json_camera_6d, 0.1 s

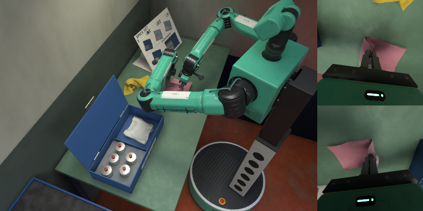R 147 -119 1595, -19 63 76, -37 67 -65, 2. L 58 -149 1623, -2 70 72, 37 -66 65, 9. Base. Camera 2135, -1 -62 -78
{"right": {"position": [0.147, -0.119, 1.595], "rotation": [0.910, 0.401, -0.104, -0.368, 0.668, -0.647], "gripper": 0.002}, "left": {"position": [0.058, -0.149, 1.623], "rotation": [-0.930, -0.278, 0.240, 0.367, -0.661, 0.655], "gripper": 0.009}, "base": [0.000, 0.000, 0.000]}

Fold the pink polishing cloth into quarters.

{"right": {"position": [0.148, -0.120, 1.596], "rotation": [0.910, 0.402, -0.104, -0.368, 0.665, -0.650], "gripper": 0.000}, "left": {"position": [0.059, -0.149, 1.623], "rotation": [-0.930, -0.278, 0.240, 0.367, -0.661, 0.655], "gripper": 0.006}, "base": [0.000, 0.000, 0.000]}
